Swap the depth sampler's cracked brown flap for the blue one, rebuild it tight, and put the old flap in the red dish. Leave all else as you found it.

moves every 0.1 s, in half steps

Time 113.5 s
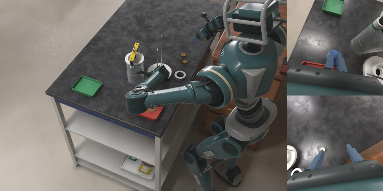C549 R564827640457581541570501572071e657766643 L484837550447581526544499590010e483766472

L582500529498498501500
L579500542e497512602
L578500553500498500500e505512612
L576500562e514516614
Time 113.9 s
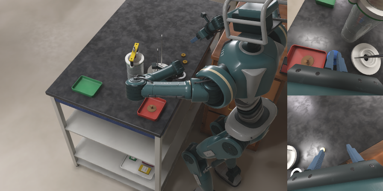C549 R564827640457581541570501572071e657766643 L502837559446581525542500591010e482769493

L572502568499498498500e524518614
L569502567e532514607
L563500570502498499500e538516595
L537496572502496499500e534506575
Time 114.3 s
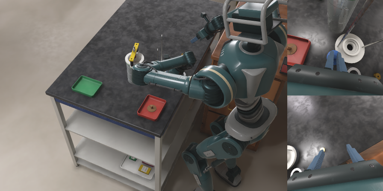C549 R564827640457581541570501572071e657766643 L518837574446581524541500591010e489773517

L512494572500494500500e532504559
L493490565500494500500e523502538
L486492552503494500500e514496524
L487496531
